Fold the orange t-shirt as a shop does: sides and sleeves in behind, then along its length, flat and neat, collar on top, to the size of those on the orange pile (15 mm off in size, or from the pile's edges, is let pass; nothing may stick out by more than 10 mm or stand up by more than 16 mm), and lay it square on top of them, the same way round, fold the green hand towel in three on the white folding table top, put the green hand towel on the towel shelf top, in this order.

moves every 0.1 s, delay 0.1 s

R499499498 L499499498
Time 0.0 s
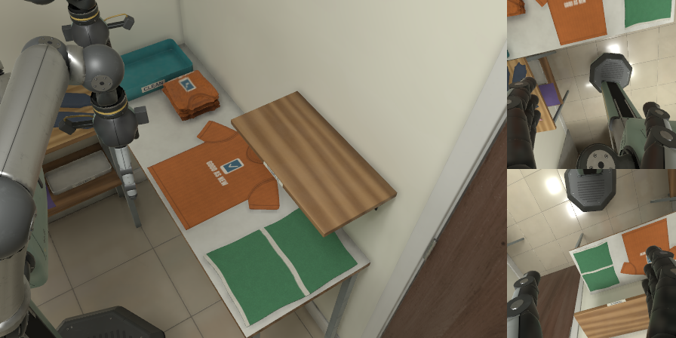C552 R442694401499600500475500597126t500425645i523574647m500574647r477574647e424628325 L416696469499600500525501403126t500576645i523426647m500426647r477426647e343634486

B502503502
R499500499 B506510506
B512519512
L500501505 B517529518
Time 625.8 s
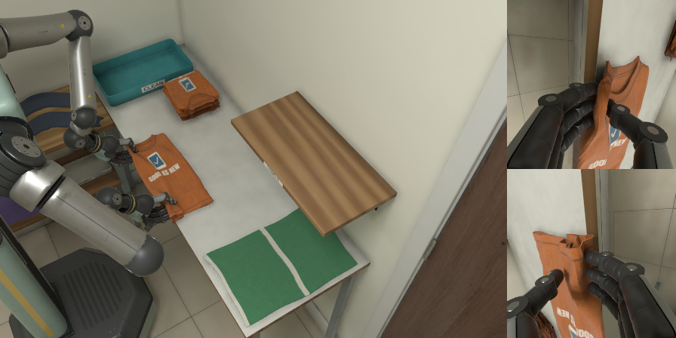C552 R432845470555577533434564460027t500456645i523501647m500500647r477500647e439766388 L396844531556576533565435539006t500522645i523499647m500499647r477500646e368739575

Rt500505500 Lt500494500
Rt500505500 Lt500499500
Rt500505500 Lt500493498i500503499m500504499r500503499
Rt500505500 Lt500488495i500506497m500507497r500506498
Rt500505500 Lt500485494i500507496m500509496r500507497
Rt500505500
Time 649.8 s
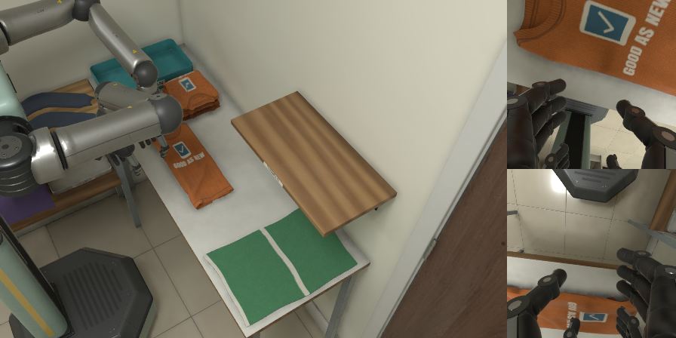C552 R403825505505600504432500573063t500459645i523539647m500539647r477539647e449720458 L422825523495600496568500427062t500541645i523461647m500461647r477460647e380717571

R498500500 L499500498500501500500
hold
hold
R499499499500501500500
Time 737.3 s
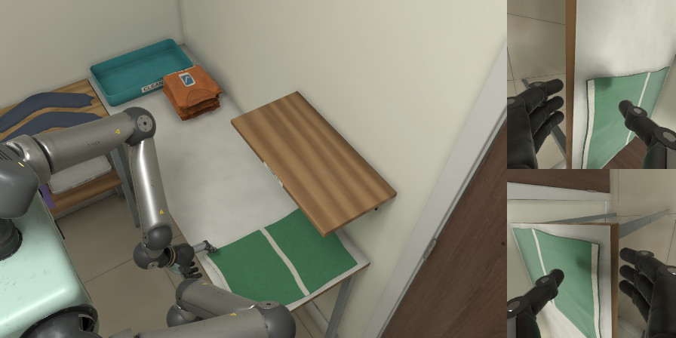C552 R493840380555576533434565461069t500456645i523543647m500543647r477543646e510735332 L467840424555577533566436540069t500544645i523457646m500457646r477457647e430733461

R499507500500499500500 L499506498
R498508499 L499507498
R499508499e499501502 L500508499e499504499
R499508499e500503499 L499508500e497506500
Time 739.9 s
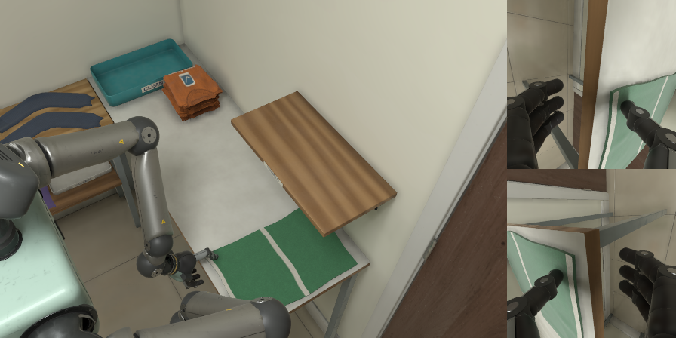C552 R493851380555577533434564460070t500455645i523543647m500543647r477543646e508737335 L467850423555576533565436540071t500546644i523457646m500457646r477457647e432738457

L499500499
R497500499 L498501499t500497501
R496500498t500501501 L496500498
R496500498 L495500498t500496501
R495500498 L494501498
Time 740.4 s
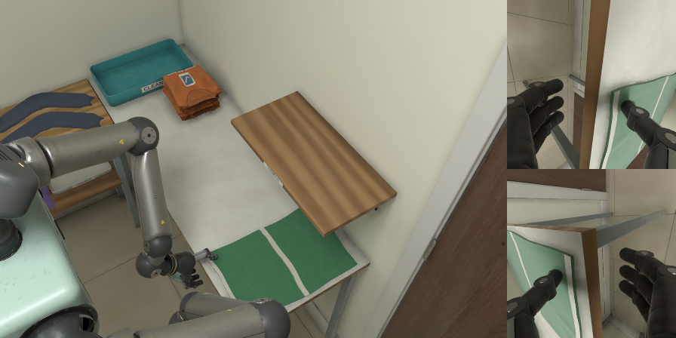C552 R492851380555577533434564460071t500454645i523543647m500543647r477543646e508738335 L466850423555576533565436540072t500547645i523457646m500457646r477457647e432738457

R494500497 L493501498t500495500
R494500497t500503500 L493500497t500494500
R493500497 L492500497
R493500496t500504500 L492501497t500494500
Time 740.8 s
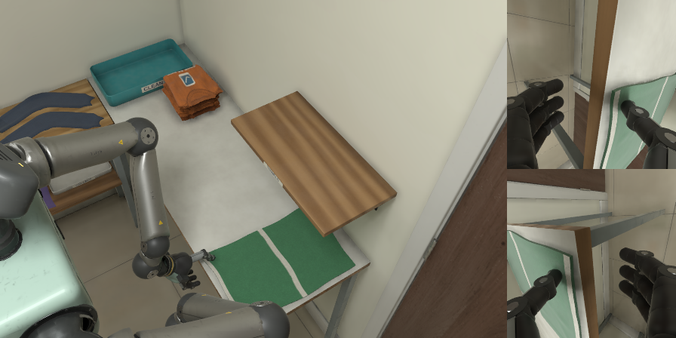C552 R490851379555577533434564460072t500454645i523543647m500543647r477543646e508740334 L464850422555576533565435540071t500546645i523457646m500457646r477457647e431739458

R493500496 L492501497t500494500
R493500497 L492501497
R493500497t500505500 L492501497500500501500t500493500
R493500496 L492500497
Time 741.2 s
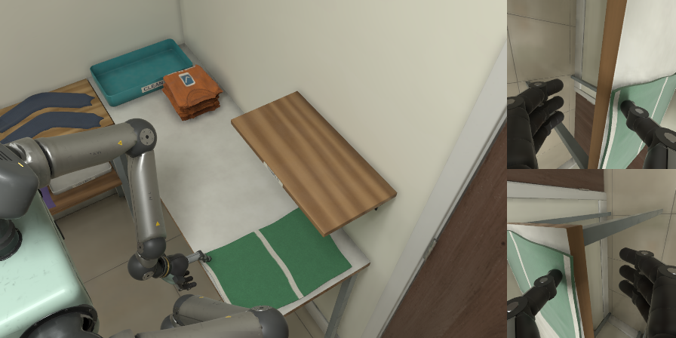C552 R487851378555577533434564460071t500454645i523543647m500543647r477543646e507742332 L461850421555576533565435539071t500546645i523457646m500457646r477457647e430740458

R494500496 L492501497
R494500497t500505500 L492501497t500493499
R494500497 L493501497
R495501497t500505500 L494501498t500493499
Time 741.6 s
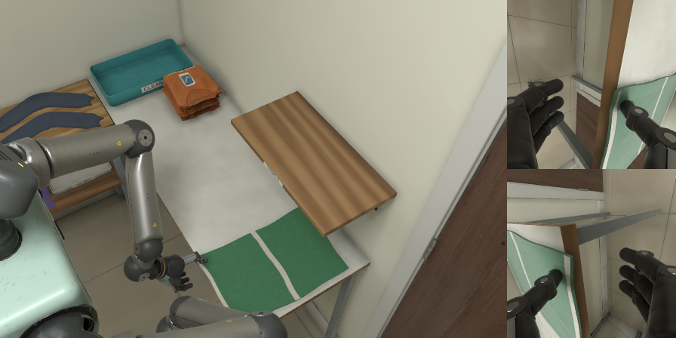C552 R485851377555577533434564460071t500454645i523543647m500543647r477543646e507745331 L459850420555576533566435539070t500545645i523457646m500457646r477457647e428742459

R495501497 L494501498t500493500
R496500498t500506500 L494501498
R497500498
hold
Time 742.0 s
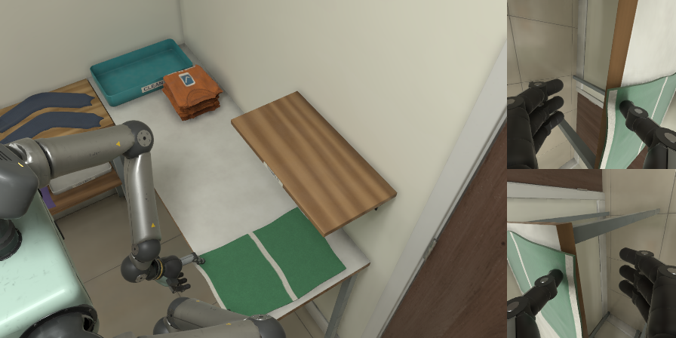C552 R483851376555577534435564460070t500455645i523543647m500543647r477543646e506746330 L457850420555576533566435539070t500545645i523457646m500457646r477457647e428743459

hold
Rt500506499
R499500499 L498500500
R499497498 L497498499
R498495498 L497496499
R499496499 L498496499
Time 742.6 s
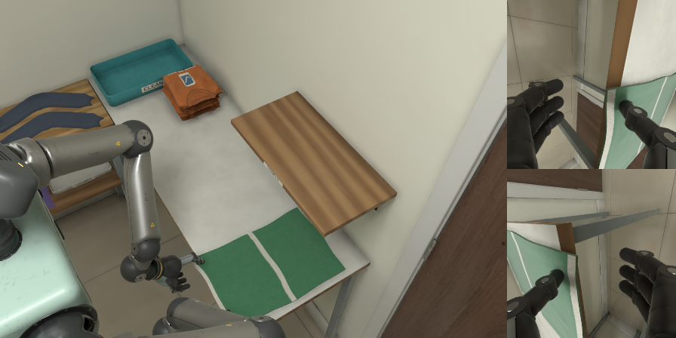C552 R483851376555577533434564460068t500457644i523543647m500543647r477543646e506747329 L457850419555576533566436539068t500543645i523457646m500457646r477457647e427743460

Rt500501500 Lt500497500
Rt500497501 Lt500499500
Rt500496501 Lt500501500
Rt500502501i500498500m500498500r500498500 Lt500496500i500502500m500502500r500502500
R502496501t500505500i500495500m500495500r500495500 L502497501t500495500i500505500m500505500r500505500
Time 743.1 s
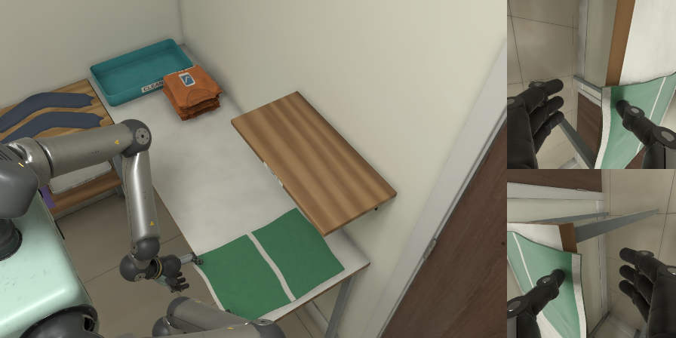C552 R483850376555577533434564460068t500457645i523542647m500543647r477543646e507747327 L456849419555577533566436539065t500540645i523457646m500457646r477457647e426744461

R504494503 L504495502i500505500m500505500
R503495502t500505500i500495500m500495500r500495500 L504495502t500495500i500505500m500505500r500505500
R502497501t500505500i500495500m500495500r500495500 L502496501t500495500i500505500m500505500r500505500
R501497501t500505500i500495500m500495500r500495500 L502497501t500495500i500505500m500505500r500505500
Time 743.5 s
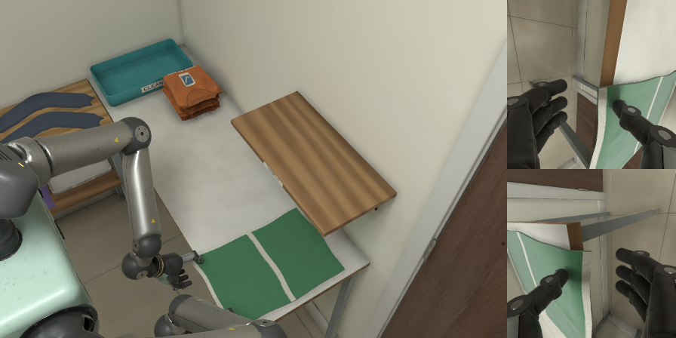C552 R484848376555577533434564460057t500463645i523537647m500537647r477537647e507746327 L458847420555577533566436539054t500535645i523463646m500463646r477463647e426742461

R501497501t500505500i500495500m500495500r500495500 L502497501t500495500i500505500m500505500r500505500
R501497500t500505500i500495500m500495500r500495500 L502497501t500495500i500505500m500505500r500505500
R501497501t500505500i500495500m500495500r500495500 L501497501t500495500i500505500m500505500r500505500
R501497501t500505500i500494500m500495500r500495500 L501497501t500495500i500505500m500505500r500505500
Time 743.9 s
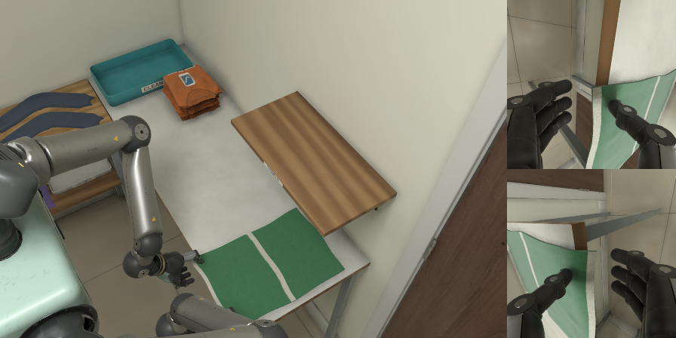C552 R485847377555577533434564460046t500468645i523531647m500532647r477532647e508745326 L459846421555577533566436539043t500529645i523469647m500469647r477468647e426741462

R501497501t500506500i500494500m500495500r500495500 L501497501t500495500i500505500m500505500r500505500
R501497501t500506500i500494500m500495500r500495500 L502497501t500495500i500505500m500505500r500505500
R501497501t500506500i500494500m500495500r500495500 L502497500t500495500i500505500m500505500r500505500
R501497501t500506500i500494500m500495500r500495500 L501498500t500495500i500505500m500505500r500505500
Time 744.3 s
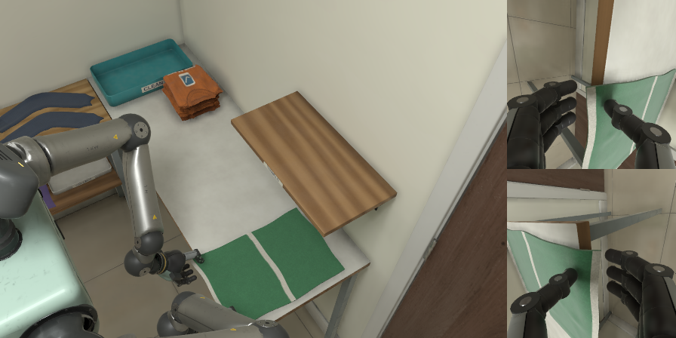C552 R486847378555577533434564460034t500474645i523524647m500526647r477526647e508744326 L460845422555577533566436539032t500524645i523474646m500474647r477474647e426740463

R501497501t500506500i500494500m500495500r500495500 L501498500t500495500i500505500m500505500r500505500
R501497501t500506500i500494500m500495500r500495500 L501497501t500495500i500505500m500505500r500505500
R502497501t500506500i500494500m500495500r500495500 L501497501t500495500i500505500m500505500r500505500
Rt500506500i500494500m500495500r500495500 L501497501t500495500i500505500m500505500r500505500
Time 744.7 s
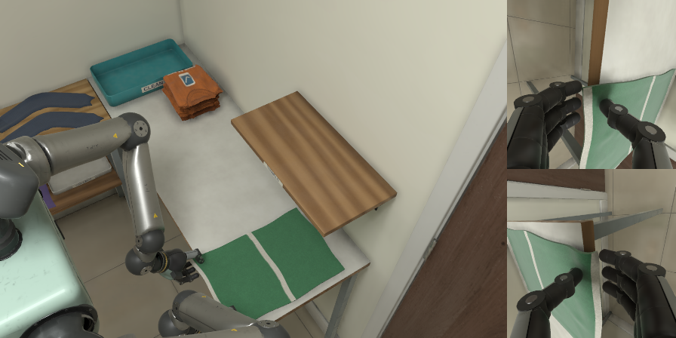C552 R487846378555577533434564460021t500481645i523517647m500520647r477520647e509744325 L461845422555577533566436539020t500518645i523480646m500480647r477480647e425740463

R501498501t500506500i500494500m500495500r500495500 L502497500t500495500i500505500m500505500r500505500
R501497501t500506500i500494500m500495500r500495500 L502497500t500495500i500505500m500505500r500505500
R502497501t500506500i500494500m500494500r500495500 L502497501t500495500i500505500m500505500r500505500
Rt500506499i500494499m500493499r500495500 Lt500495500i500505500m500505500r500505500
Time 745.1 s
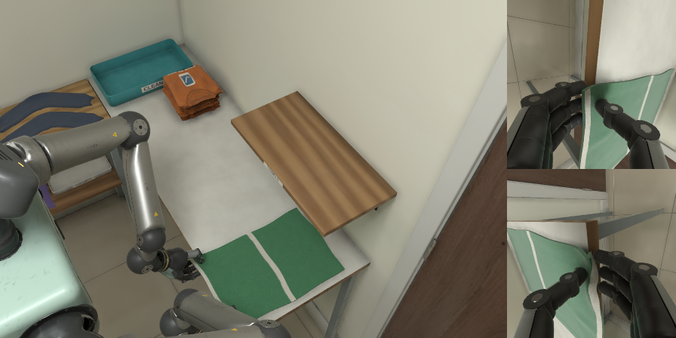C552 R488845379555577533434564460013t500486646i523511647m500517648r477514647e509743325 L462844422555577533566436539009t500513645i523486647m500486647r477486647e425739464

Rt500507499i500494499m500492499r500495500 Lt500495500i500505500m500505500r500505500
Rt500506500i500494500m500493500r500495500 Lt500495500i500505500m500505500r500505500
Rt500502499i500495500m500493499r500494499 L499499499t500494500i500505500m500506500r500505500
Rt500501499i500495500m500491499r500494500 Lt500493499i500505500m500507499r500506500
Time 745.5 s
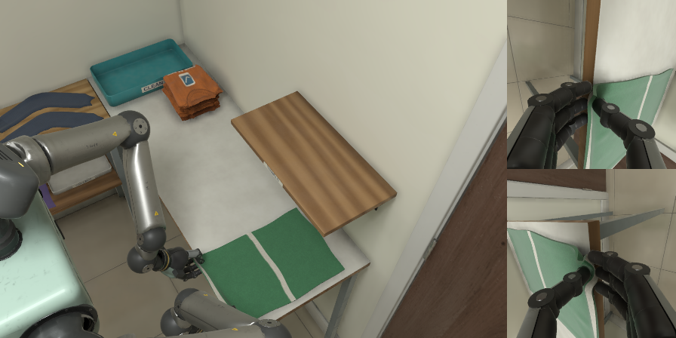C552 R488845379555577533434564460005t500490646i523504647m500512648r477510647e509743325 L462843423555577533566436539003t500510646i523492647m500489648r477491647e425739464

R499499499m500495498r500494499 Lt500498499i500505500m500503499r500506500
Rr500494499 Lt500498498i500505500r500506500
Rt500505498m500495498r500498499 Lt500492497i500501499m500506498r500502499
Rt500509496i500497498m500492497r500497498 Lt500487495i500502498m500509497r500503497
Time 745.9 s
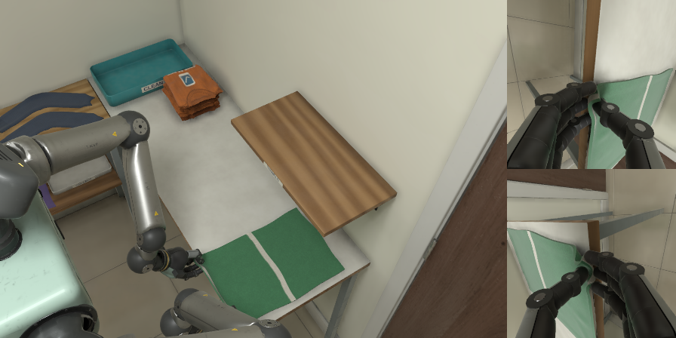C552 R488845379555577533434564460005t500487646i523501647m500510648r477505647e509743325 L462843423555577533566436539003t500510646i523497647m500489648r477497648e425739464

Rt500514494i500495497m500490496r500495497 Lt500483492i500504497m500511496r500505496
Rt500516493i500494497m500489496r500493497 Lt500482492
hold
hold
Lt500484492
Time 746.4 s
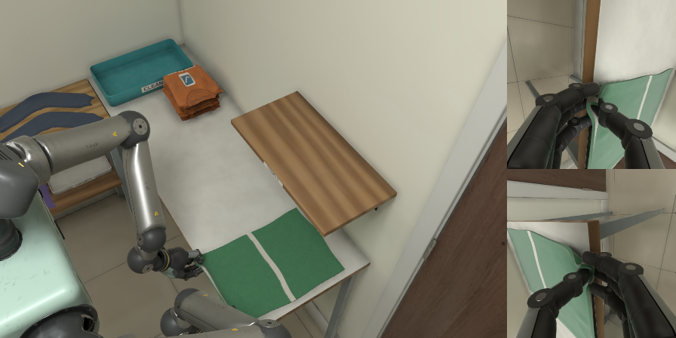C552 R488845379555577533434564460002t500490645i523497645m500510648r477503646e509743325 L462843423555577533566436539002t500508646i523501644m500488648r477498645e425739464

Lm500513495
R499498499 L498499500
R499495499 L498496499500500501500
R498492499499500501500 L498492499499500501500
R498490499498500502500 L497490499499500502500
R498489498499501502500m500488495 L497489499499500502500
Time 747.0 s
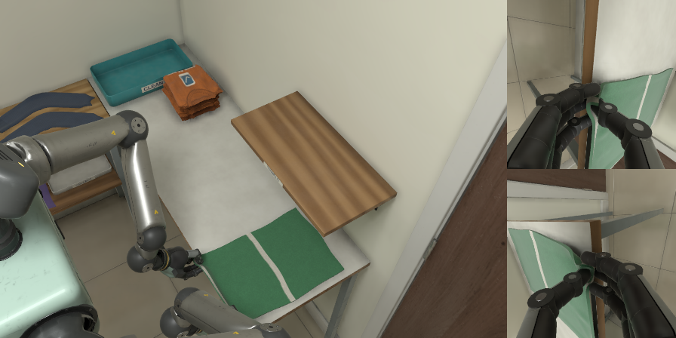C552 R488843379554578533434563460002t500490645i523497645m500510648r477503646e510744323 L462842422554577533567437540002t500508646i523501644m500488648r477498645e424739465

R497488498499501502500 L497488499498499502500
R498486499498500502500 L498487499498500503500
R498486499498500502500 L497486499498500503500
R498486498498500502500 L497485499498500503500
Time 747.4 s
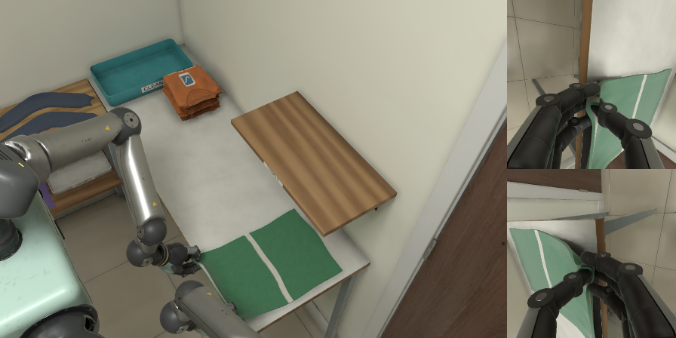C552 R487838378551580531431559458002t500490645i523497645m500510648r477503646e509748316 L461837422551580531569441541002t500507646i523501644m500488648r477498645e418740469

R497485498498500503500e501496506 L496485499498499503500
R497484499498501503500e507478524 L497484499499499503500
R497483500498501503500e509466530 L497484500499500503500e508491500
R497484499498500503500e508467524 L497484500498500503500e512479501
